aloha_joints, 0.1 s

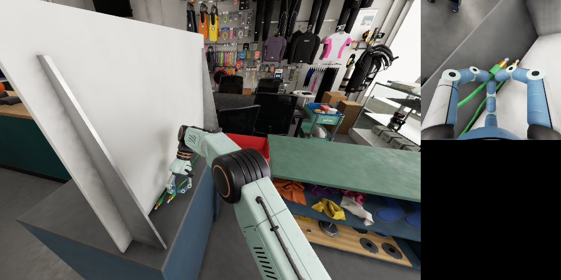R joints -9 44 53 23 91 -70, 529 197 32, -38 37 -85, 29 92 27, 9, tips 0 -11 133, 15 8 130, -9 6 133. Torso joints 149. Base. Head -17 32. Camera 69 183 562, 81 -25 -53, -30 -95 0
[-0.166, 0.765, 0.929, 0.407, 1.596, -1.223, 0.07, 0.000, -0.011, 0.133, 0.015, 0.008, 0.130, -0.009, 0.006, 0.133, 0.149, 0.000, 0.000, 0.000, -0.303, 0.553]

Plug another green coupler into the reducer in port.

[-0.166, 0.764, 0.926, 0.407, 1.600, -1.221, 0.00, 0.000, -0.007, 0.131, 0.014, 0.008, 0.130, -0.003, 0.002, 0.130, 0.149, 0.000, 0.000, 0.000, -0.302, 0.553]
